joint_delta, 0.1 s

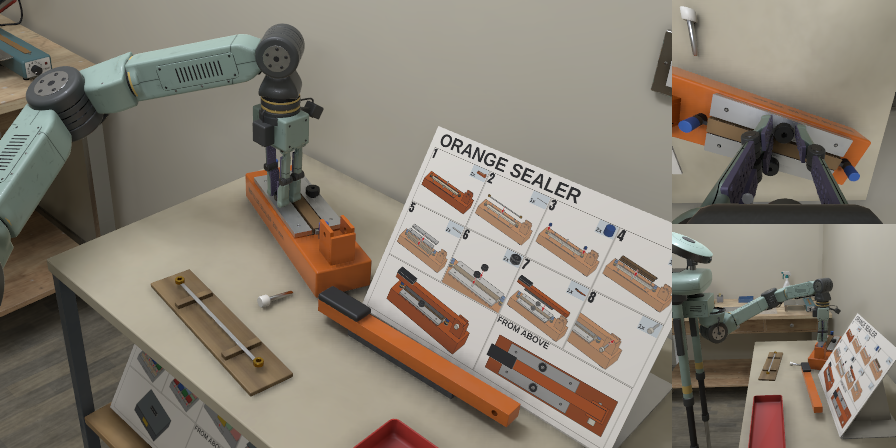R joints -35 109 76 84 72 105 -50, 755 -95 932, 0 0 -100, 6 100 0, 28. Torso joints 531. Base. Camera -86 -970 1630, 63 56 -53, 68 -73 3

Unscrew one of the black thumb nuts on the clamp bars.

R503489488500511511765500 B500500500
